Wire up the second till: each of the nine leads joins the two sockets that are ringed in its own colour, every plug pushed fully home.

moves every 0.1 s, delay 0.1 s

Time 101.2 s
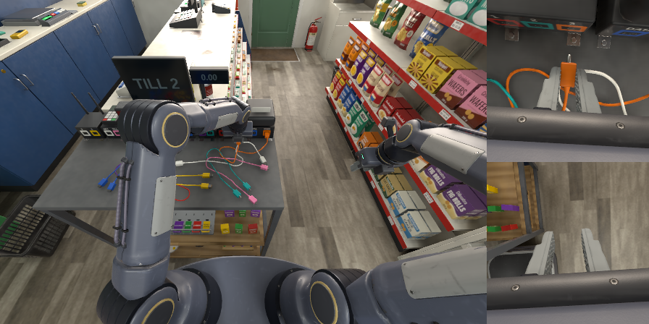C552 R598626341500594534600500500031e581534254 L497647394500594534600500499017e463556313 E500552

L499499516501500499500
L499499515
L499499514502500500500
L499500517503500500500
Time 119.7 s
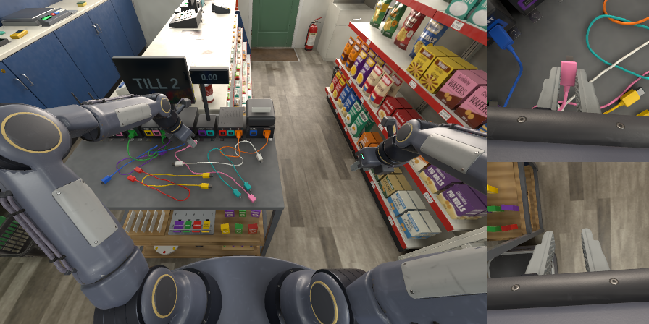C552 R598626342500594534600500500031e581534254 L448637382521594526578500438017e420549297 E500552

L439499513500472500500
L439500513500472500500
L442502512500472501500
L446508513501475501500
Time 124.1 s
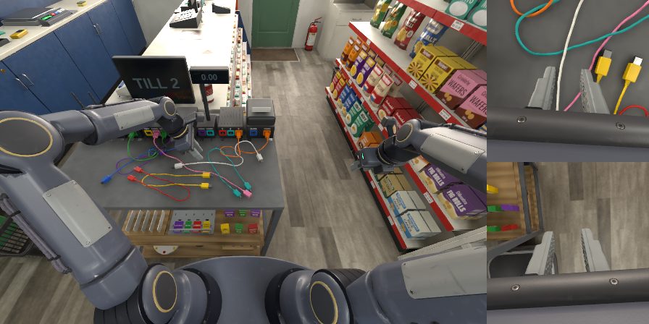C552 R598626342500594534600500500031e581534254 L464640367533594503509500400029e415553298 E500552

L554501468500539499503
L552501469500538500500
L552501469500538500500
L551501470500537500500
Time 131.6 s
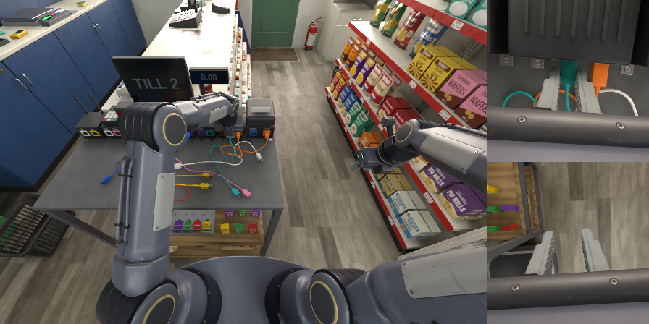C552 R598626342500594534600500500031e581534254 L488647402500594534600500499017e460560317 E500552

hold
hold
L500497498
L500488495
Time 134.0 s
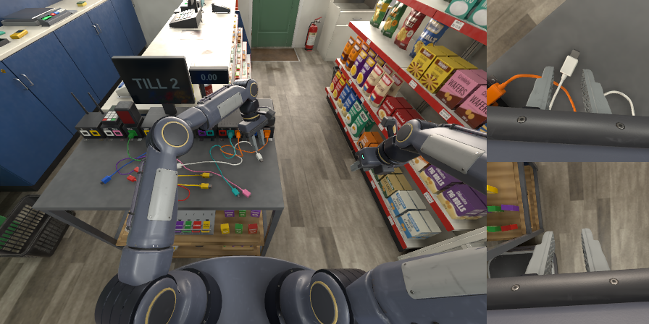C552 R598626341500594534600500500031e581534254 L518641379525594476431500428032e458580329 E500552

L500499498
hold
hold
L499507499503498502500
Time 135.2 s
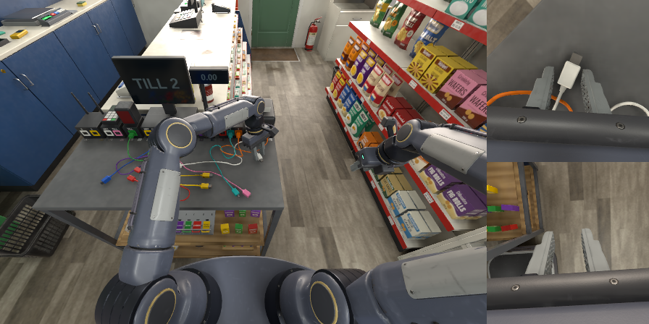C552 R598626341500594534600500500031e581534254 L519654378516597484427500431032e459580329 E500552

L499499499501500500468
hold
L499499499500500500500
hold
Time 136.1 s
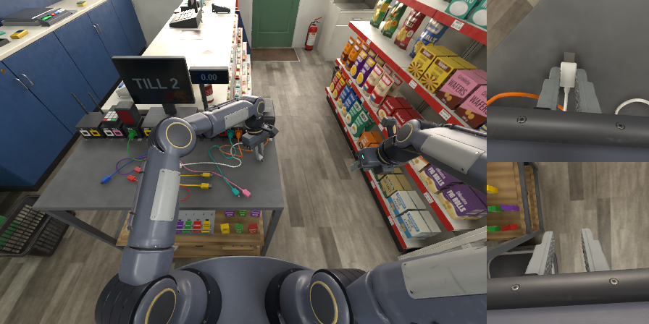C552 R598626341500594534600500500031e581534254 L519654378515598484427500431017e459580329 E500552

L499479486
L499471476499499499500
L499469466497498498500
L499469460496496496500
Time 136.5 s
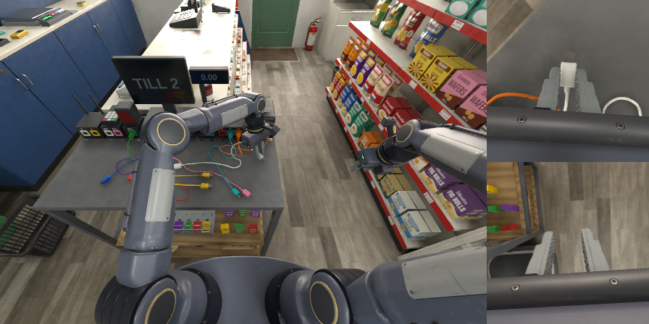C552 R598626341500594534600500500031e581534254 L519647372516597484428500431017e456574326 E500552

L497471458496495496500e474474483
L492469461496491496500
L486464465496485496500
L477459475497477497500
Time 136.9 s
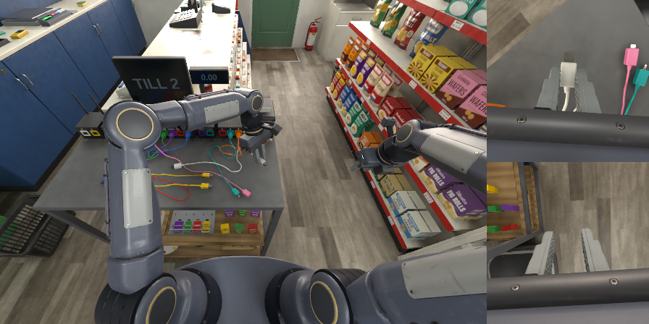C552 R598626341500594534600500500031e581534254 L518635356523595481434501425017e445561318 E500552

L471457486498471498500
L466457496499467498500
L463458502499466499500
L461458506500464500500
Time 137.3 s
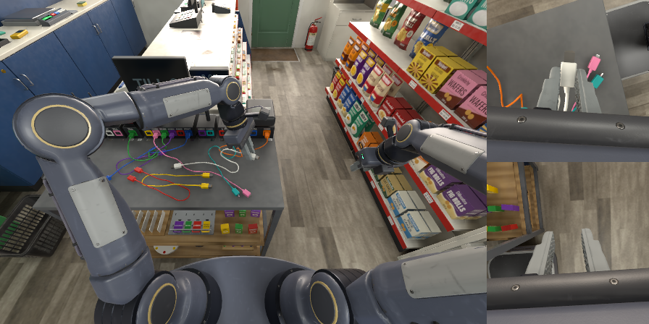C552 R598626342500594534600500500031e581534254 L507617349533594490469500405017e432548301 E500552

L463459506500465500500
L470468504500472500500
L478477503500480500500
L489487502500489500500
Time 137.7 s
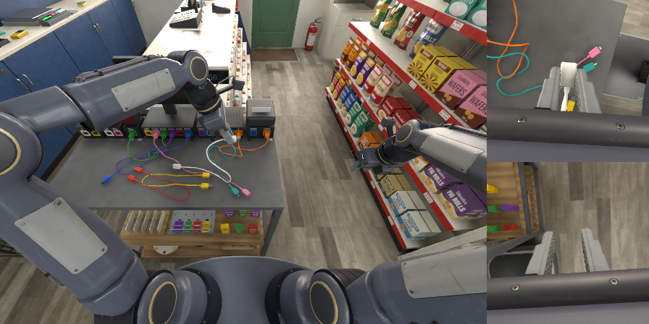C552 R598626342500594534600500500031e581534255 L493602352534594505513500401017e427540285 E500552

hold
hold
hold
L499500498
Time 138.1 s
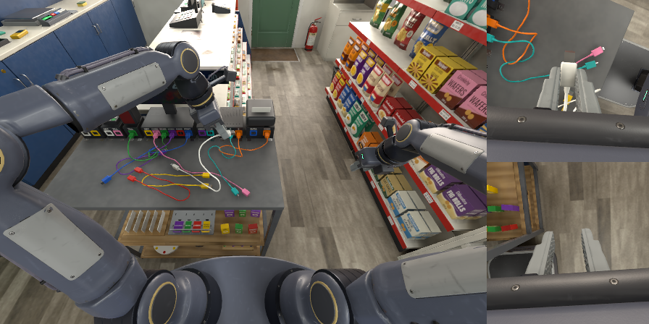C552 R598626342500594534600500500031e581534255 L489598353533594509527500404017e426539282 E500552

hold
hold
hold
hold
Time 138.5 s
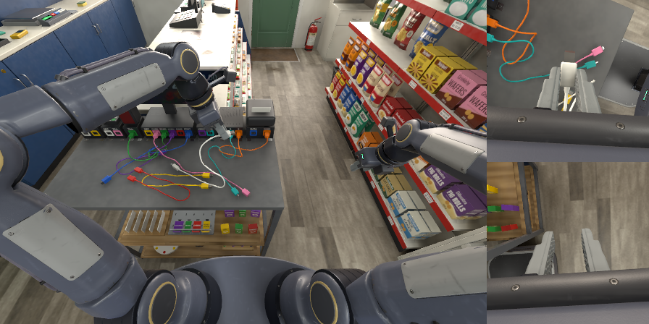C552 R598626342500594534600500500031e581534254 L489598353533594509527500404017e426539282 E500552

hold
hold
hold
hold
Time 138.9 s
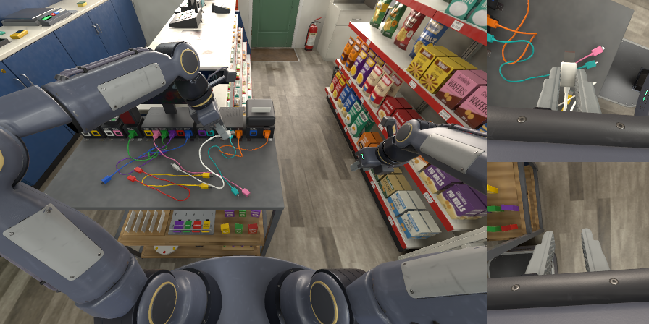C552 R598626342500594534600500500031e581534254 L489598353533594509527500404017e426539282 E500552

hold
hold
hold
B500502500
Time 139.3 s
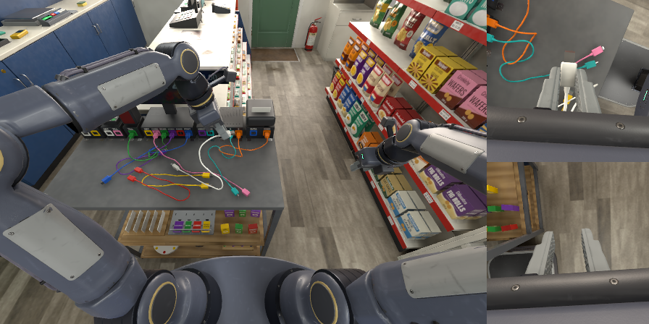C552 R598626342500594534600500500031e581534254 L489598353533594509527500404017e426539282 E500552

B500510500
B500522500
B500535500
B500547500
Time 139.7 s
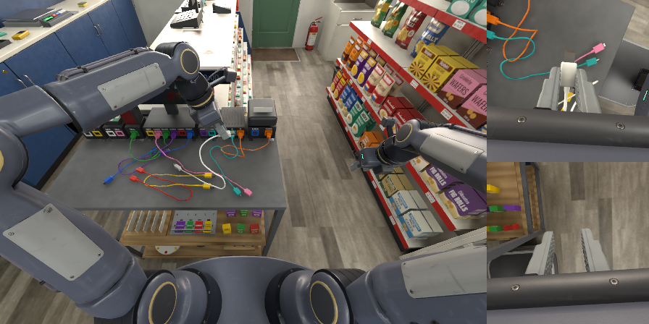C552 R597627342499594534600501500031e580534254 L488598353533594509526500404017e425539282 E500552

B500555500
B500562500
B500563500
B501563500
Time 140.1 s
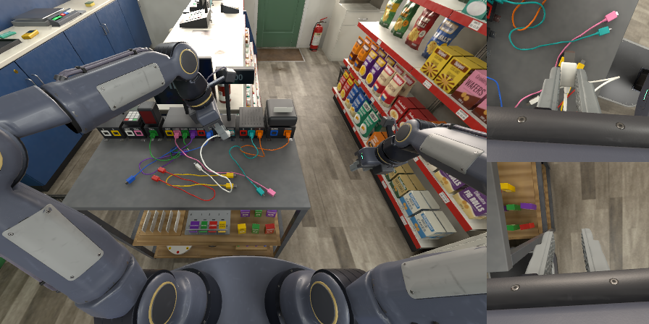C552 R597626342500594534600500501031e577534254 L488598353533594509527500404017e422539281 E500552

B501560500
B500555500
B500547500
B500536500
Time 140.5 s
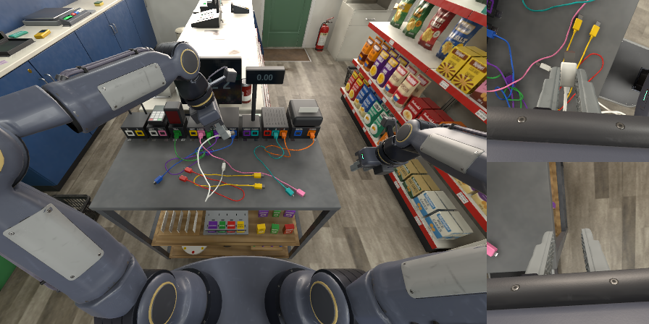C552 R598626342500594534600500500031e582534254 L489598353534594509526500404017e427539281 E500552

B500525500
B500512500
L502499499500500501500
hold
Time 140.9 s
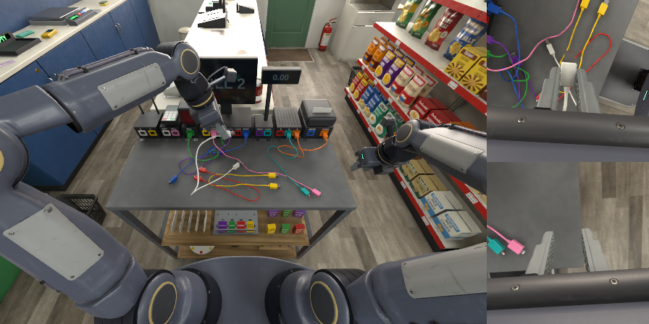C552 R598626342500594534600500500031e582534254 L489598353534594509526500404017e427539282 E500552

hold
hold
hold
hold
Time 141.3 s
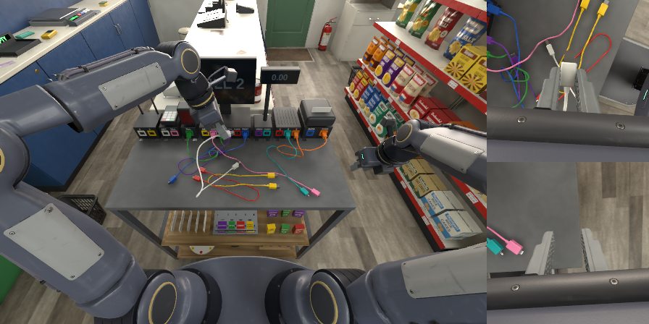C552 R598626342500594534600500500031e581534254 L489598353533594509526500404017e426539282 E500552

hold
hold
L490500501500496500500
L478502504500490500500
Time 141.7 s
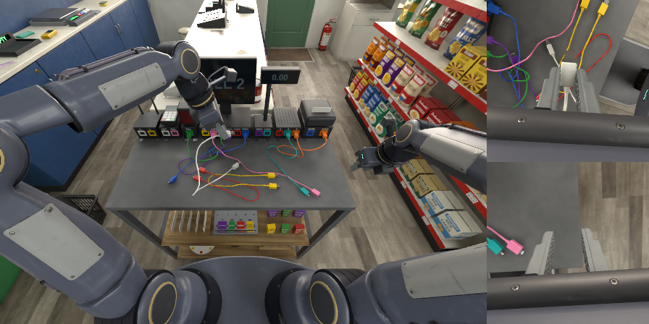C552 R598626342500594534600500500031e581534254 L489598353533594509527500404017e426539282 E500552

L464504508500484500500
L453505511500479500500
L445506513500475500500
L442506513500473500500
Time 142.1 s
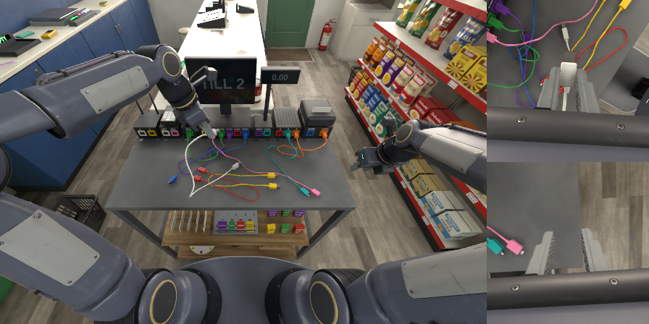C552 R598626342500594534600500500031e581534254 L475599356530594516547500412017e423538276 E500552

L440507514500473500500
L441507514500474500500
L444511516500474501500
L446515518500474501500
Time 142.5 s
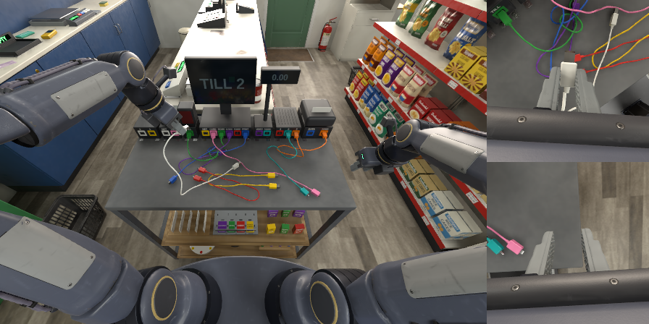C552 R598626342500594534600500500031e581534255 L453602362523594525574499433017e421537271 E500552

L450522521501475500500
L455529524501476500500
L463537526500479501500
L472542528500482501500
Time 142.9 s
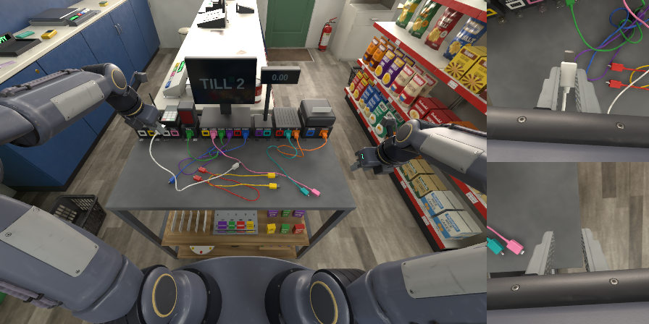C552 R598626342500594534600500500031e581534255 L429612372511594533595499469017e420539277 E500552

L478546529500485500500
L482546529501487500500
L486544527501490500500
L490541523501493500500
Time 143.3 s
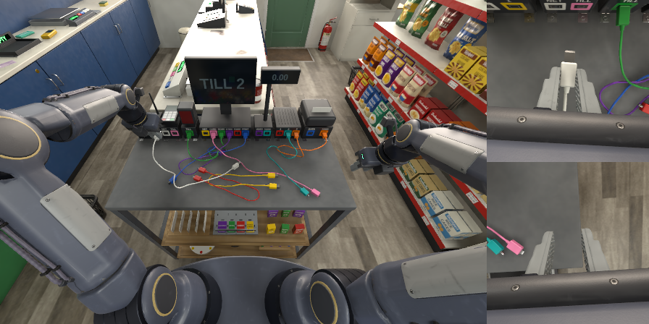C552 R598626342500594534600500500031e581534254 L418631384503594534600500493017e418547292 E500552

L493534518
L496524512
L498511505500500501500
hold
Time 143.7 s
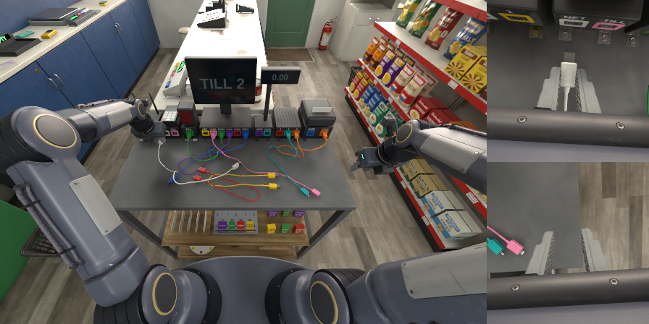C552 R598626341500594534600500500031e581534254 L414646393501594534600499499017e418555303 E500552

hold
hold
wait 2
L501499499
hold
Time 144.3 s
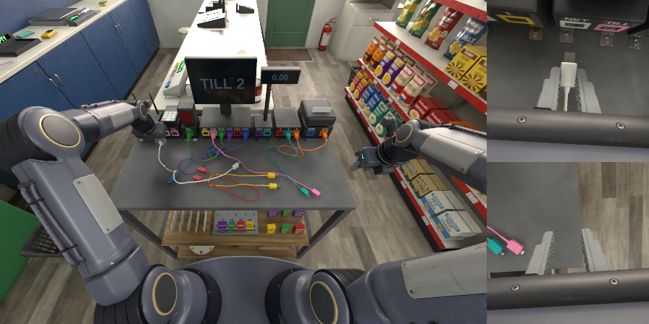C552 R598626342500594534600500500031e581534254 L414647393500594534600500499017e418555304 E500552

L501499499
hold
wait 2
L501500508
L501501516
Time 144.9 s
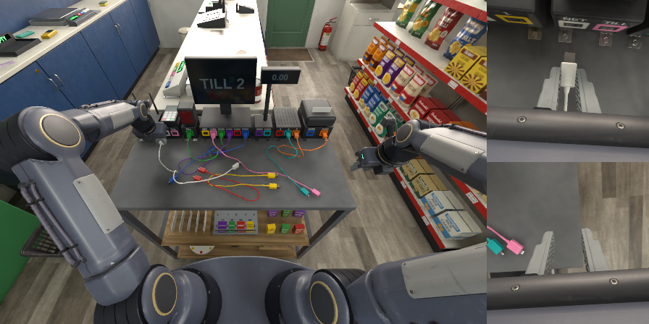C552 R598626342500594534600500500031e581534254 L415647393500594534600500499017e418555304 E500552

L501501518
L500500517
L500499516501500500500
L500499515502500500500
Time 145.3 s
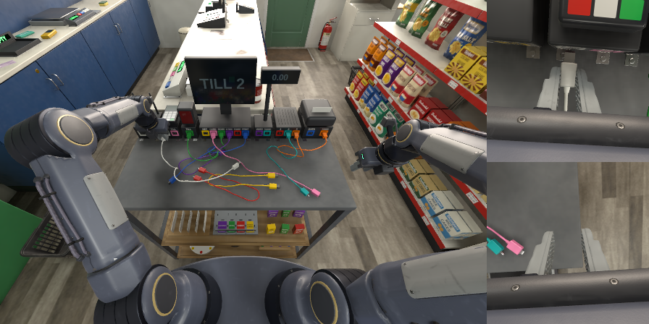C552 R598626342500594534600500500031e581534254 L415647400500594534600500499017e419560309 E500552

L500499516503500500500
R500500500 L500499519505500500500
L500499516
L500499516505500500500
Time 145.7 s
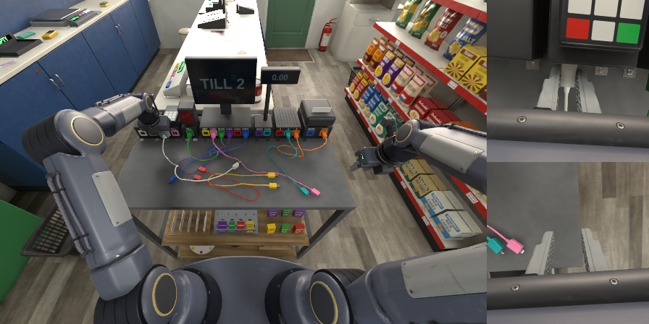C552 R598626342500594534600500500031e581534255 L415647405500594533600500499017e420563313 E500552

hold
hold
L500499507503500500500
L500499501501500500510
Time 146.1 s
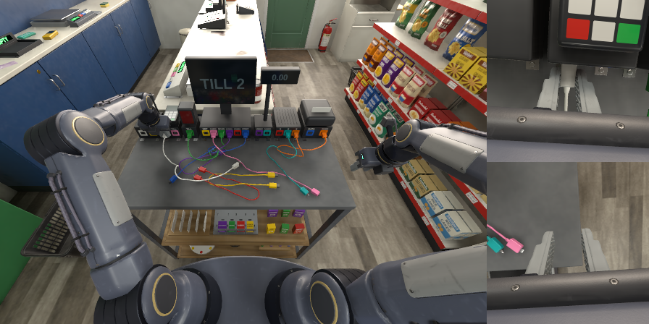C552 R598626342500594535600500500031e581534256 L415647405500594533600500499017e420564314 E500552

L500499499501500500509
hold
hold
hold
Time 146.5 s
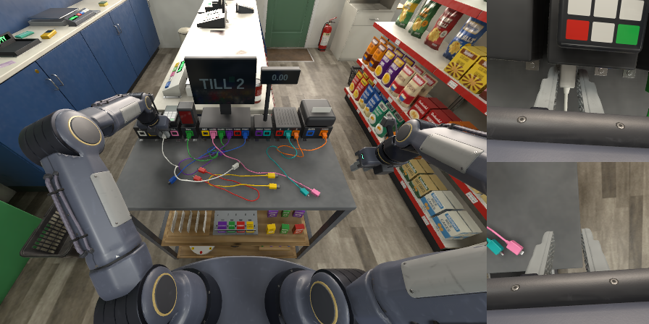C552 R598626342500594534600500500031e581534255 L415647404500594534600500500026e420562311 E500552

hold
L500497498
L500488495
L503478490500501500500
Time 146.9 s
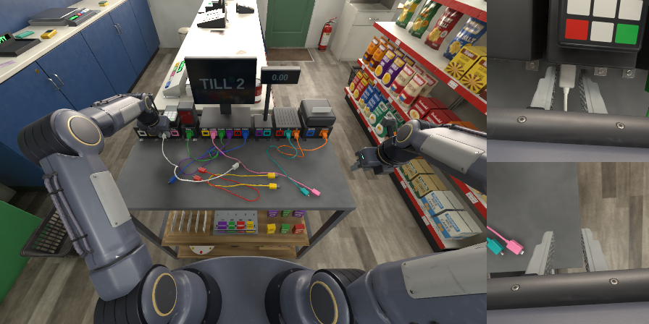C552 R598626341500594534600500500031e581534254 L415647403500594534600500500026e420562311 E500552

L518475483500505500500
L535481477500510500503
L549490474500514500500
L557498473500517500500
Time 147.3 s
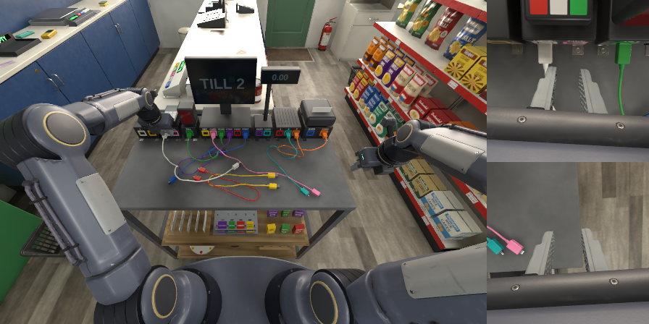C552 R598626341500594534600500500031e581534254 L422639397503594534600500492026e421554304 E500552

L560502473500518500500
L562502472500519500500
L561502473500518500500
L561502473500518500500e508496498
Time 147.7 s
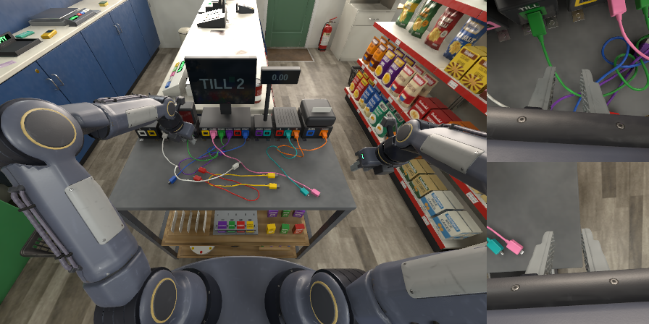C552 R598626342500594534600500500031e581534254 L451639384512594532593500463029e425548299 E500552

L559502473500518499503e508497500
L561502472499518499500e511498502
L559502474500517500500
L555502475500517500500
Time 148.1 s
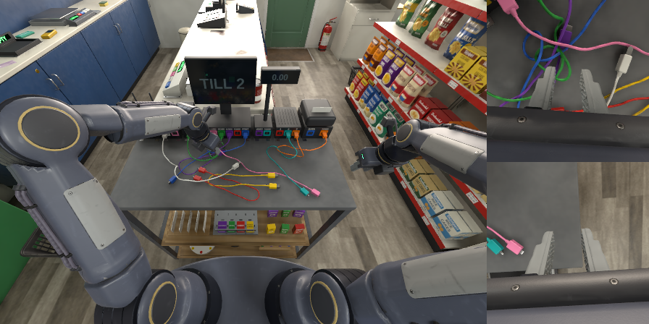C552 R598626342500594534600500500031e581534254 L477640373521594528580500440029e430546298 E500552

L544501479500514500500
L530501486500509500500
L515500492500505499500
hold
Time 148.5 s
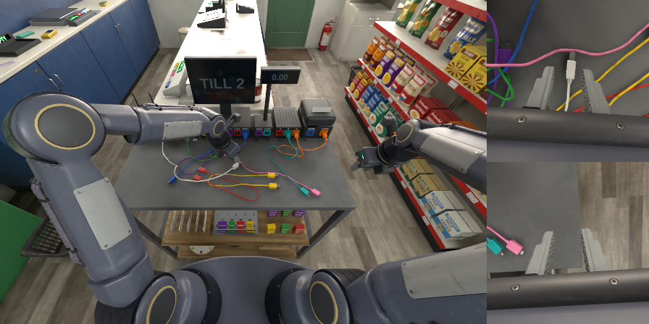C552 R598626342500594534600500500031e581534254 L494641366525594524568501427032e435546300 E500552

L499499499
hold
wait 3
L499500500
hold
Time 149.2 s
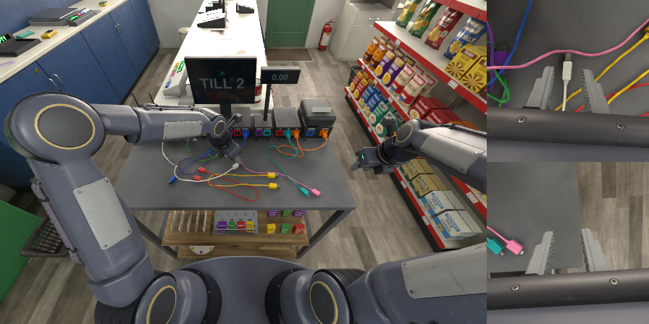C552 R598626342500594534600500500031e581534254 L494641365526594524568500426032e435546300 E500552

hold
L499499499
hold
L499501499497500500468
L499504499491500500500
L499507500486501500500
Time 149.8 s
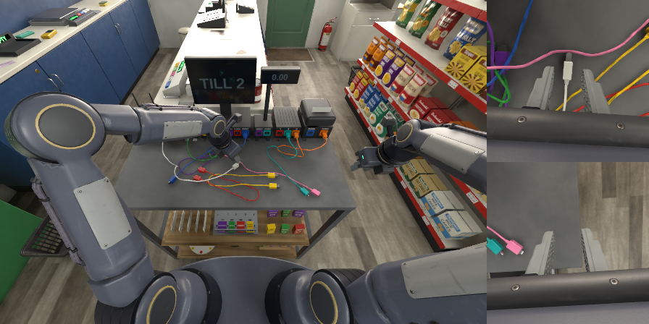C552 R598626342500594534600500500031e581534254 L494641366526594522568499426032e435546301 E500552

L499507500485501500500
L499507500485501500500
L499507499485502500500
L499507499485503499500
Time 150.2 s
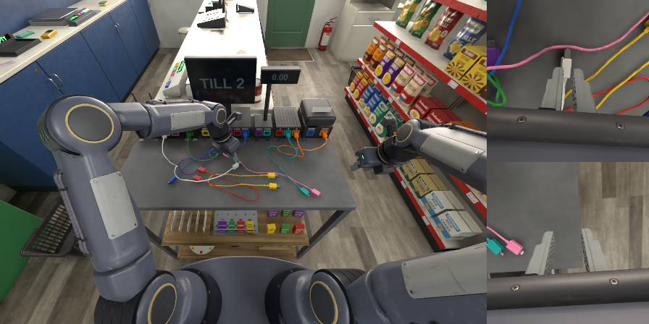C552 R598626342500594534600500500031e581534254 L494644366525597501567483428003e436553309 E500552

L499507500486503499500
L500508499489502500500
L501509497
L501509497
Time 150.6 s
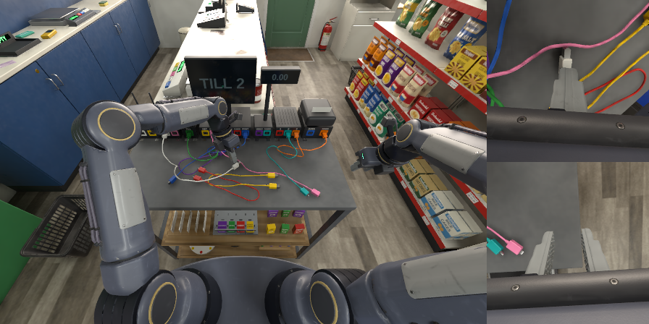C552 R598626341500594534600500500031e581534254 L494648366526595481564468430000e438562317 E500552

L501508497
L500506499
L497503501
L495502504
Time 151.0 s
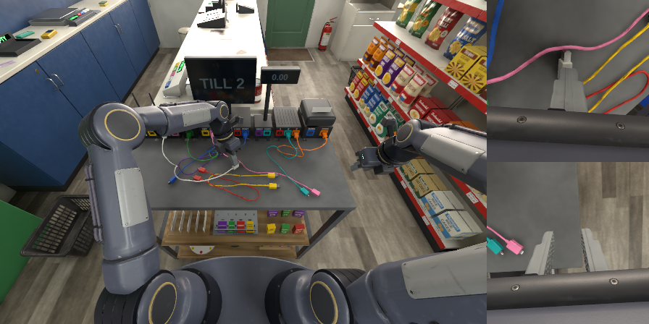C552 R598626341500594534600500500031e581534254 L494651365525595480564468430000e438563319 E500552

L495502504
L495502504
L495502504
L495503504
